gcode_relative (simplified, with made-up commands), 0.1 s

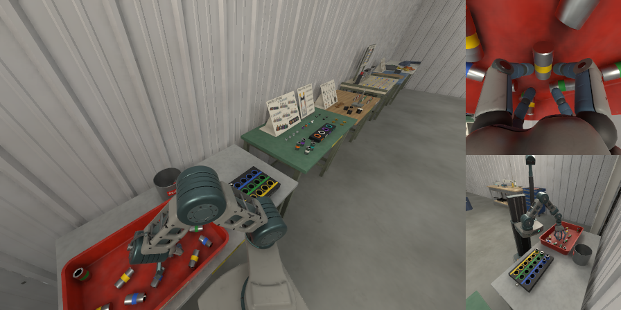R 398 258 839, 41 -12 -91, 81 51 30, 56, tips 0 -37 158, 38 0 158, 0 38 157, -38 0 157. Base. Camera 19 130 1561, 72 -31 -63, -39 -92 0

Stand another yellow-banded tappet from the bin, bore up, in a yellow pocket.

G91 G1 X-0.1 Y0.3 Z-1.3 A0.0 B0.0 C0.0 S34.6
M100 (thumb) 0.0 2.4 0.0
M100 (index) -2.5 0.0 0.0
M100 (middle) 0.0 -2.5 0.0
M100 (ring) 2.5 0.0 0.0
